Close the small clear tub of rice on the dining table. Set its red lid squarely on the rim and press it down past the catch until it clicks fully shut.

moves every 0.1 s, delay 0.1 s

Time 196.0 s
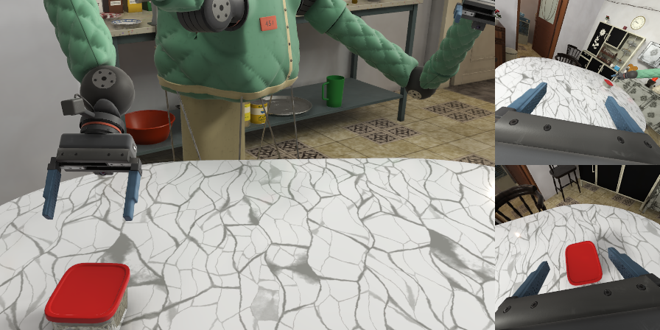C524 R439602425497566425400500504110e392490557 L641559580466517408407481531110e655634724

hold
hold
hold
hold
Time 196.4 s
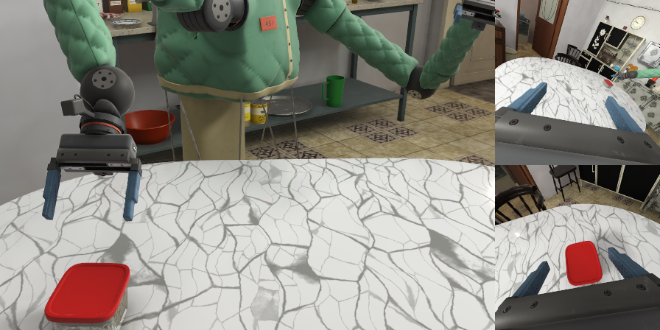C524 R439602425497566425400500504110e392490557 L641559580465517408407481531110e655634724

done
